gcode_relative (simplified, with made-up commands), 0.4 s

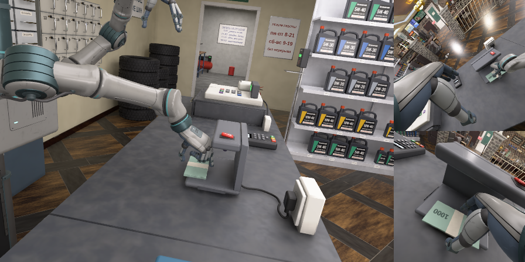R 632 124 42, -6 22 -97, 100 8 -4, 49, tips 15 1 122, 15 95 121, 6 35 84, -9 30 75, -18 31 66. L 432 251 436, 0 0 -100, -99 -12 0, 93, tips 15 10 122, 21 -103 119, 4 -105 123, -13 -106 119, -28 -102 98. Camera 769 -664 410, -18 93 -32, 97 23 12

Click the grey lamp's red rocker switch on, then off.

T1 G91 G1 X-72.6 Y-6.0 Z2.1 A-0.2 B-1.7 C0.5 S52.3
T1 M100 (thumb) 0.2 1.1 0.1
T1 M100 (middle) 0.1 0.2 1.2
T1 M100 (ring) 0.1 0.4 1.0
T1 M100 (little) -0.2 1.1 4.0
